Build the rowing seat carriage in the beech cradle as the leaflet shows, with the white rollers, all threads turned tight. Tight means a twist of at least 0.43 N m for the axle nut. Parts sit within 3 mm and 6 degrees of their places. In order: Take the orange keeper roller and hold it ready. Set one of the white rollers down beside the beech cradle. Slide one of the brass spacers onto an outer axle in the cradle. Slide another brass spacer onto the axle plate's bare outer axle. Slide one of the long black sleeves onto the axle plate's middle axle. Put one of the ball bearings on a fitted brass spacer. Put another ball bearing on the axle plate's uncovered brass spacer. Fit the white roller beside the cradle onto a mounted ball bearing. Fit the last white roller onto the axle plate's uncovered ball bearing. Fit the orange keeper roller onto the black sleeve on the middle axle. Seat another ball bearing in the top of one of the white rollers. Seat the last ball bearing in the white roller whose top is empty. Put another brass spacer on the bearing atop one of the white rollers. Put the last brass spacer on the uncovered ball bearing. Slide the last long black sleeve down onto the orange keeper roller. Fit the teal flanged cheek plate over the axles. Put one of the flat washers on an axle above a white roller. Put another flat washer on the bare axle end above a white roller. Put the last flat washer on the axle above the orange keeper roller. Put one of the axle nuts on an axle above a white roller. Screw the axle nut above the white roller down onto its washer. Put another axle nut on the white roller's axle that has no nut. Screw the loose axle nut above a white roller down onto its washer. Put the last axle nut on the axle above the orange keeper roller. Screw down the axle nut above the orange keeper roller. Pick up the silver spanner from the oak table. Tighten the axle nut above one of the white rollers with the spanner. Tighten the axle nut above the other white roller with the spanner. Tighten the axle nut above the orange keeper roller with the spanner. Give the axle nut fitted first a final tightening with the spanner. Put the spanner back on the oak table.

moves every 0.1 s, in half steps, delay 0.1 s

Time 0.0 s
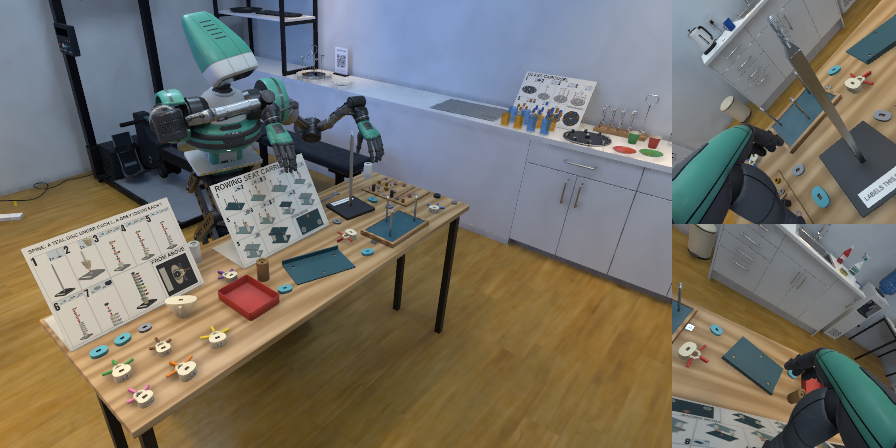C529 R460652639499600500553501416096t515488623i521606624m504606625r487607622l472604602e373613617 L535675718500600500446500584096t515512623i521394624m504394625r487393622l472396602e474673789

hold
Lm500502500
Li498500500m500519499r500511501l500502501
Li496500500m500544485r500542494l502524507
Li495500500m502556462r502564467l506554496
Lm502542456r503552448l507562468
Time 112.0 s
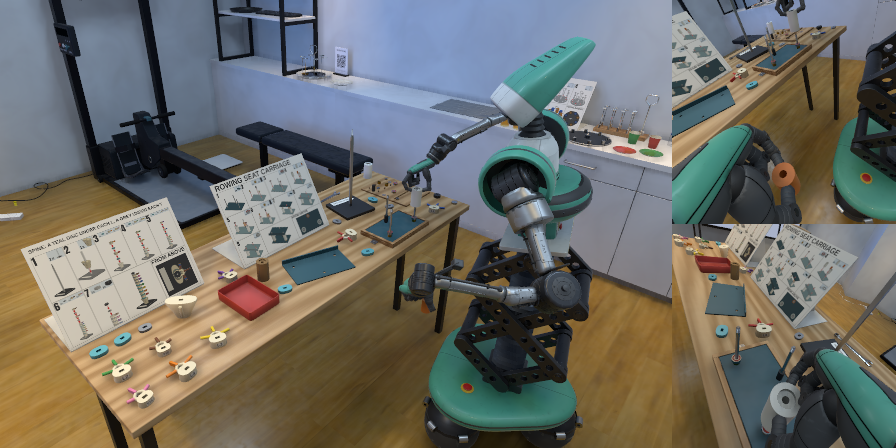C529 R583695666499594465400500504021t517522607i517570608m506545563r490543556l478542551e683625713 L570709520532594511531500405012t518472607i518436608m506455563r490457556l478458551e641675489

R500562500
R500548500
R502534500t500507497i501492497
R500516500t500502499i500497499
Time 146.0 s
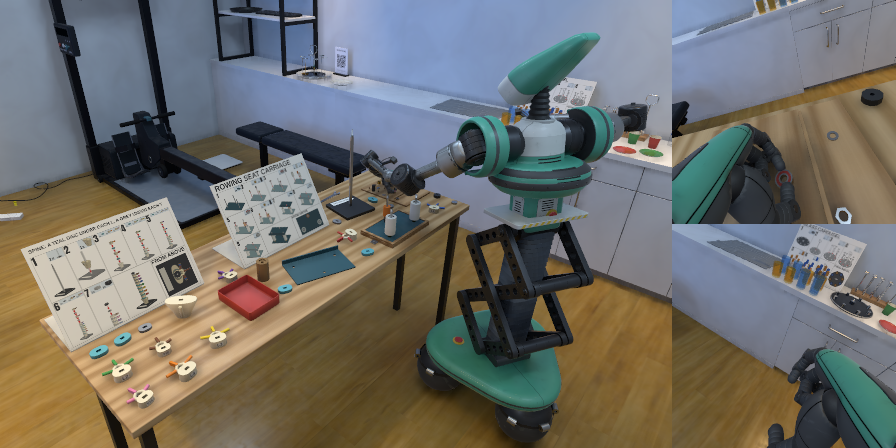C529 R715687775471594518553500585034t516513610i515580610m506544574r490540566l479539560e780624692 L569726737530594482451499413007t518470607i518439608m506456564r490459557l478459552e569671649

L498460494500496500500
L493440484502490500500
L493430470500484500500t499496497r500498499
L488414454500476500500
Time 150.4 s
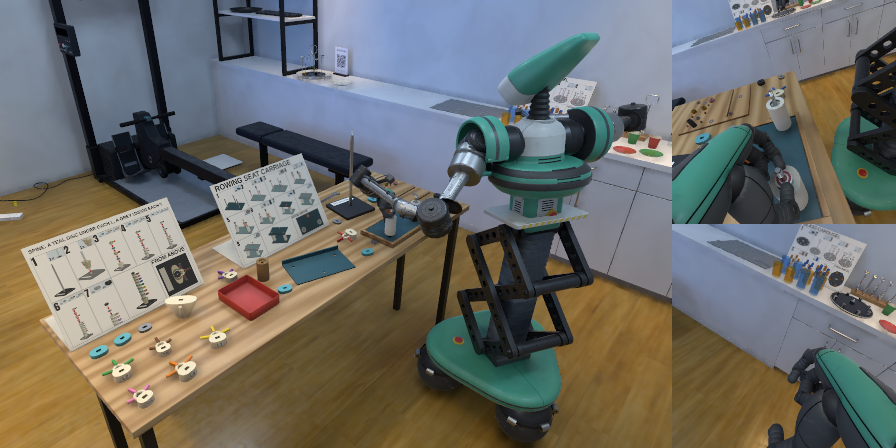C529 R715687775471594518553500585034t516513610i515580610m506544574r490540566l479539560e780625691 L556703637529594482447500415008t518470607i518439609m506455563r490457555l478458551e578664563

Lt500503500i499498500
Lt500506501i499493500m500501504r500501502l500501501
Lt499507500i499491499m500501506r500502506l501502505
Lt499504499m500500507r500502504l500502504
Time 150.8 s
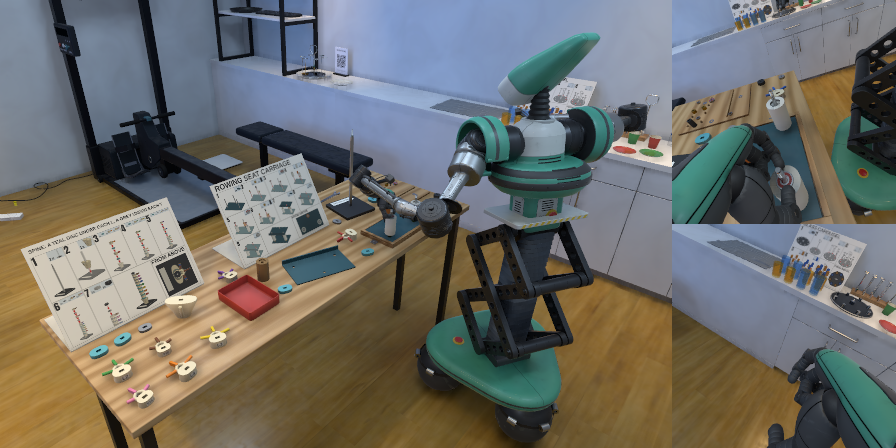C529 R715687775471594518553500585034t516513610i515580610m506544574r490540566l479539560e780624691 L556703637529594482447500415016t517476608i517433608m506456566r490458558l478459552e578664563

Lm500500506r500503504l501502504
Li500499500m500500505r500502504l500501504
Lm500500504
hold
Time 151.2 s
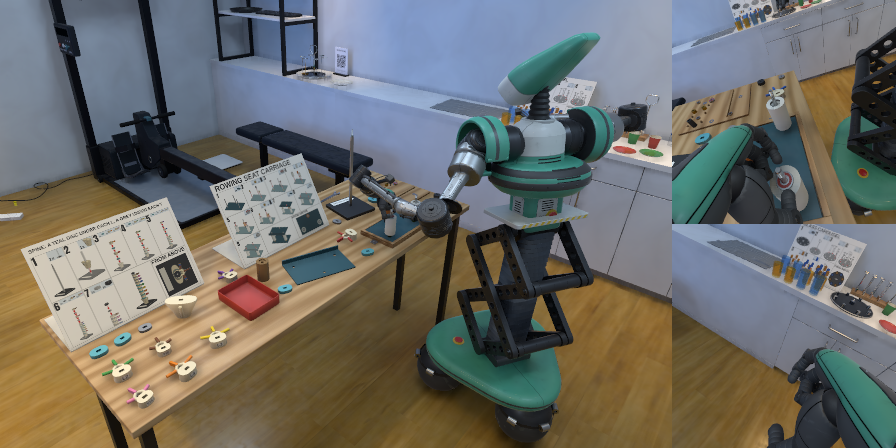C529 R715687775471594518553500585034t516513610i515580610m506544574r490540566l479539560e780625691 L556703637529594482447500415019t517477606i517429608m506456573r490461563l478461558e578664563

Lr500500502l501500502
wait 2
L492480504r500499501
L484460511500498500500
L483446535500488500500
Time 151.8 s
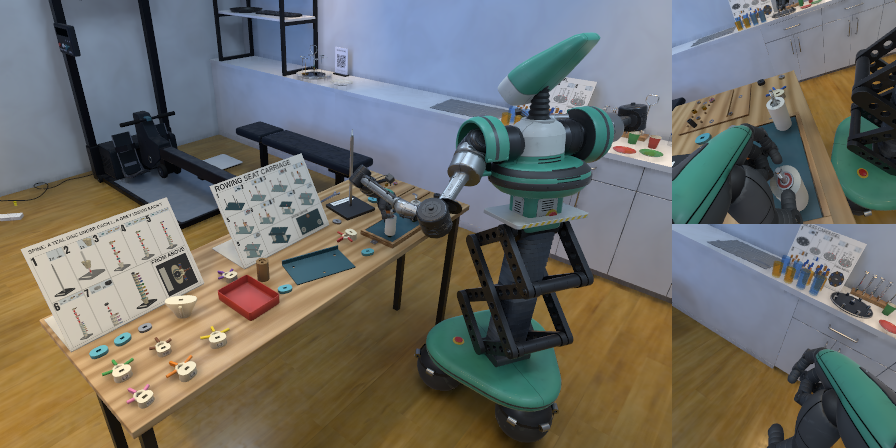C529 R715687775471594518553500585034t516513610i515580610m506544574r490540566l479539560e780624691 L555700638529594482448500415019t517477606i517429608m506456574r490460566l479461560e576663564

L488444558500472500500e473492517
L501444586500452500500e479496517
L516448604500438500500e488500510
L526458615500430500500
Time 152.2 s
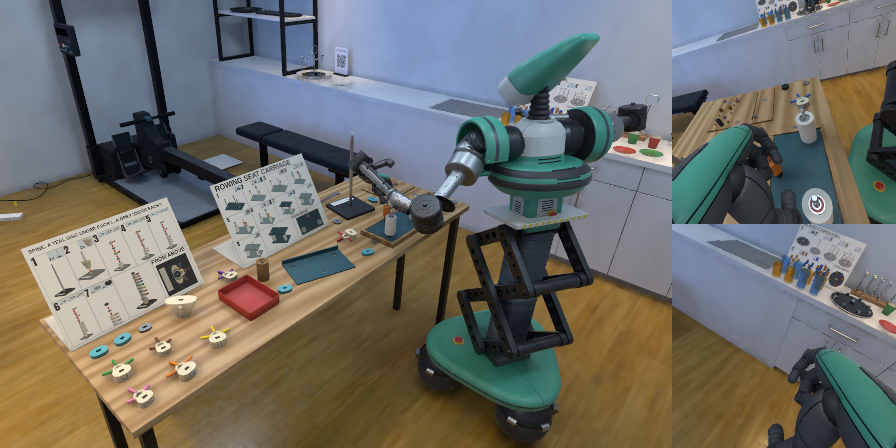C529 R715687776471594518553500585034t516513610i515580610m506544574r490540566l479539560e780624691 L554689652533594489470500405019t517477606i517429608m506456574r490460566l479461560e572662567

L530470617500428500500
L534500617502432500500
L536532613502438502500
L536564603502450502500
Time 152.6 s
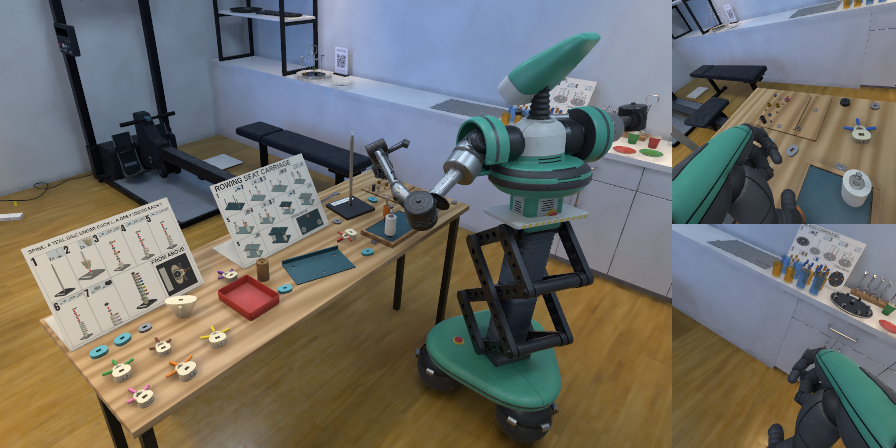C529 R715687775471594518553500585034t516513610i515580610m506544574r490540566l479539560e780624692 L560686676534594505517499401019t517477606i517429608m506456574r490460566l479461560e566660571

L533578591502462502500
L529576585504476500500
L525564583504484500500e443466572
L519552581502490502500
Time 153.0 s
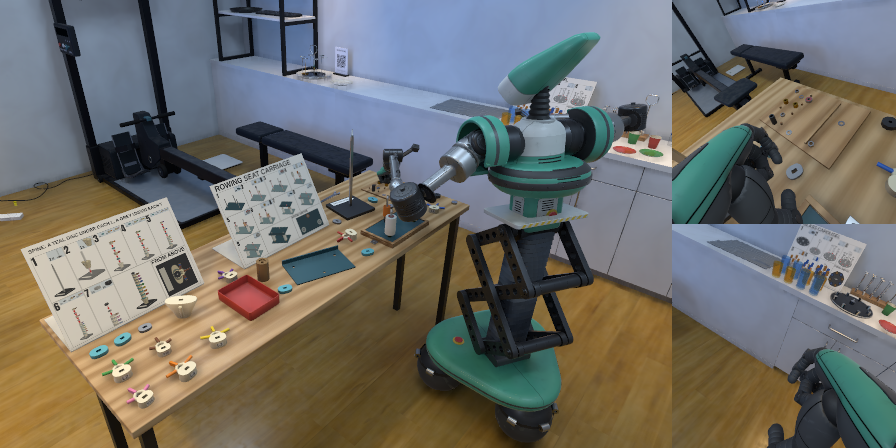C529 R715687775471594518553500585034t516513610i515580610m506544574r490540566l479539560e780624692 L566700695532594513539499408019t517477606i517429608m506456574r490460566l479461560e555655583

L513538574
L509528572e502556568
L511524576502502500500e526592569
L515526596502506500500
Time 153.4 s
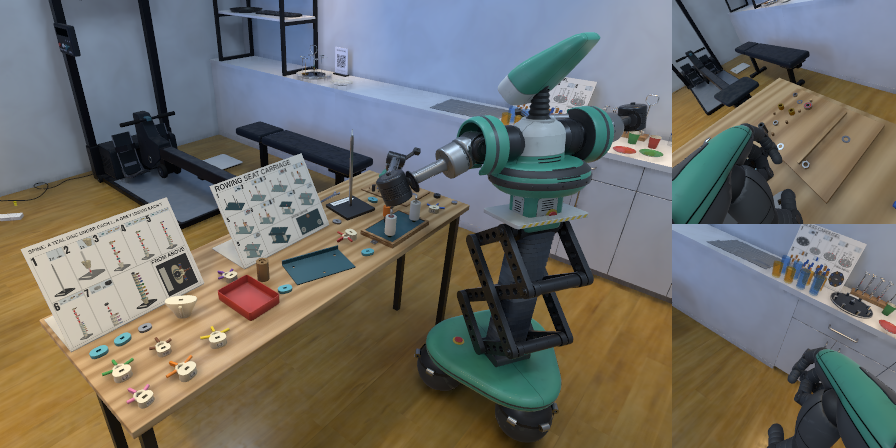C529 R715688776471594518553500585034t516513610i515580610m506544574r490540566l479539560e780624692 L568707711531594514542499409019t517477606i517429608m506456574r490460566l479461560e553662599

L516526615502508500500
L521528629500510500500
L521526629500510502500
L521526625502510502500
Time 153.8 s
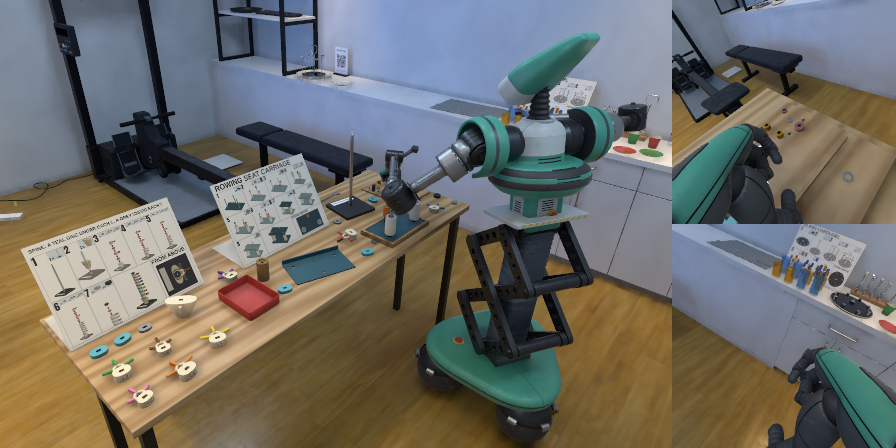C529 R715687776471594518553500585034t516513610i515580610m506544574r490540566l479539560e780624692 L571713734533594512537499407019t517477606i517429608m506456574r490460566l479461560e561675624

L518526615502508502500
L513532586502506502500
L510536552502504502500
L505528522
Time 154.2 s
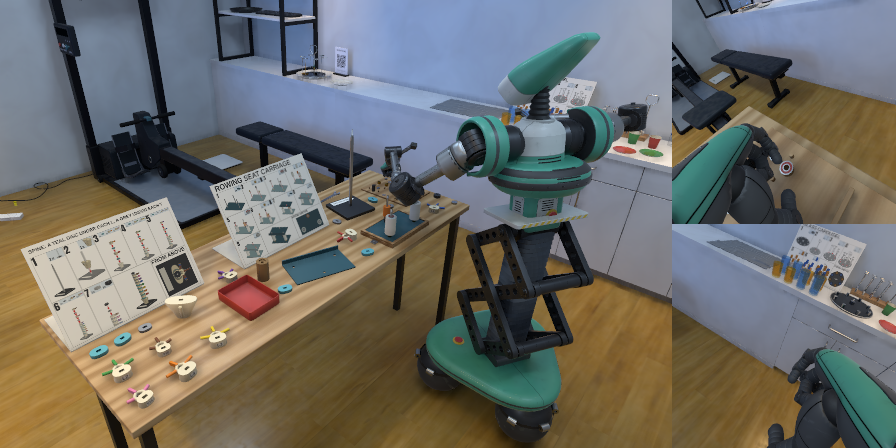C529 R715688776471594518553500585034t516513610i515580610m506544574r490540566l479539560e780624692 L574718754533594511532499405019t517477606i517429608m506456574r490460566l479461560e568676640

hold
hold
hold
L494510508500500502500
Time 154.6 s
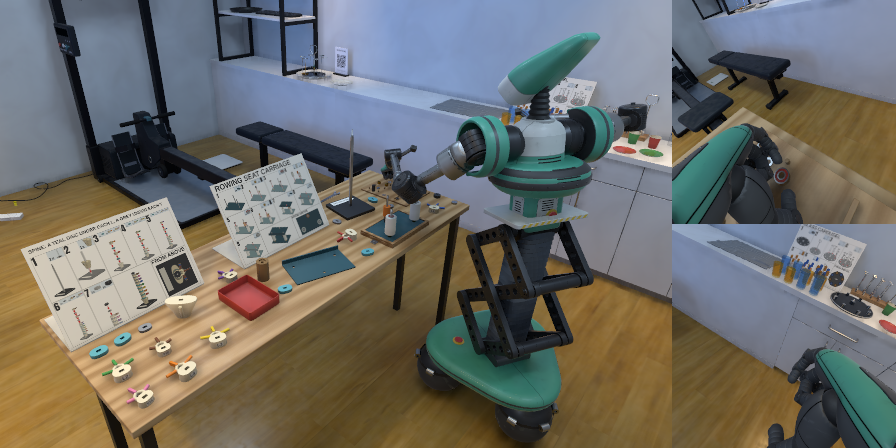C529 R715687775471594518553500585034t516513610i515580610m506544574r490540566l479539560e780624692 L575721756533594511531500405019t517477606i517429608m506456574r490460566l479461560e570676643

L489522516
L491526516
L494522508
L498512502
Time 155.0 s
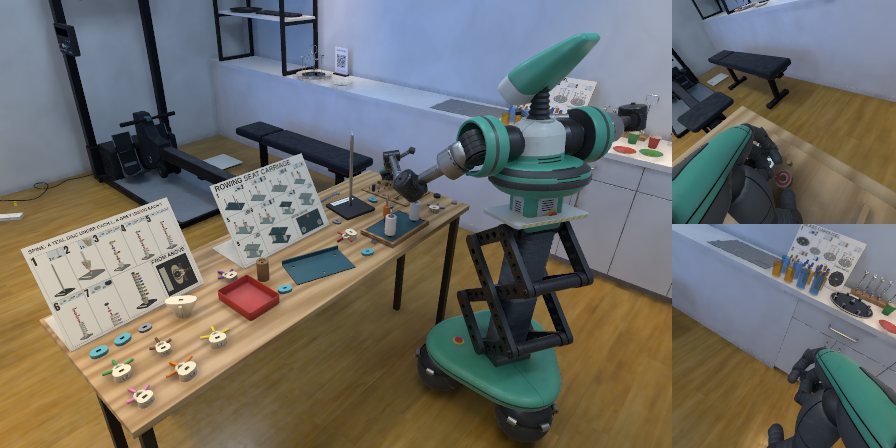C529 R715688776471594518553500585034t516513610i515580610m506544574r490540566l479539560e780624692 L573725759532594510531500405019t517477606i517429608m506456574r490460566l479461560e572676646

hold
hold
L500498500t500497500i500503500
Lt501495500i501505500
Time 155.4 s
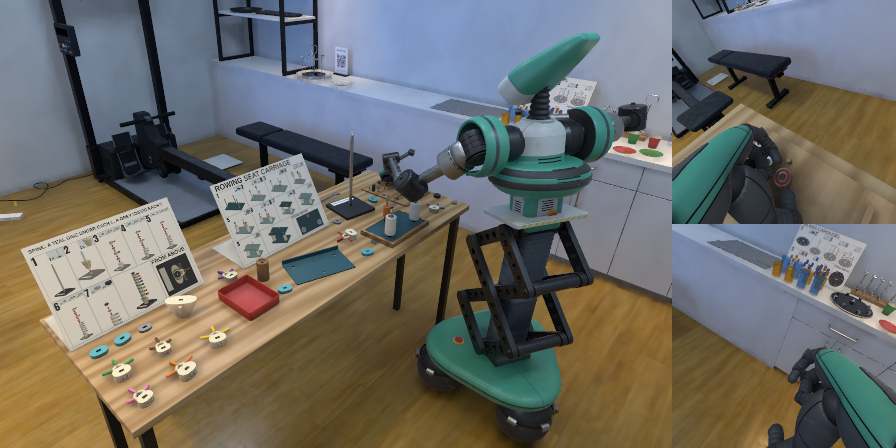C529 R715687775471594518553500585034t516513610i515580610m506544574r490540566l479539560e780624692 L573726759532594511531500405019t517477606i517430608m506456574r490460566l479461560e572676646

Li501505500
Li501505500
Lt500498500i500505500
Li500505500
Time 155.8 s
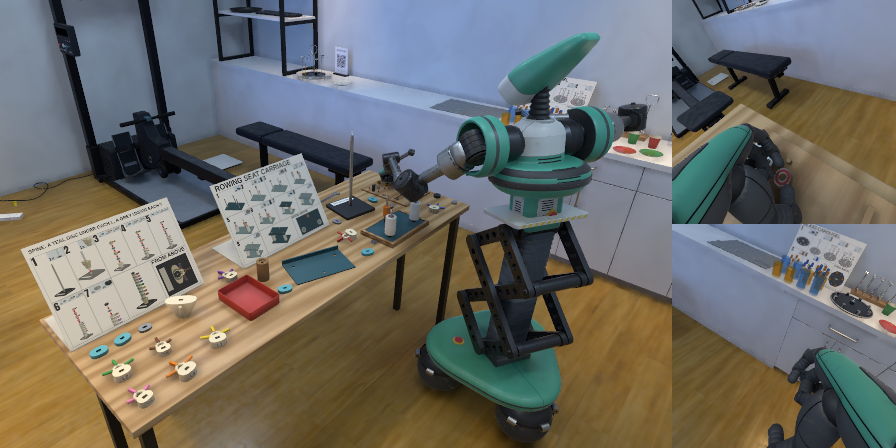C529 R715687776471594518553500585034t516513610i515580610m506544574r490540566l479539560e780624692 L573726759532594511531500405011t518472606i518436608m506456574r490460566l479461560e572676646

Lt500498500i500505500
Lt500497500i501505500
Lt500499500i500501500
Lt500498498i500502498m500500499r500500499l500500499
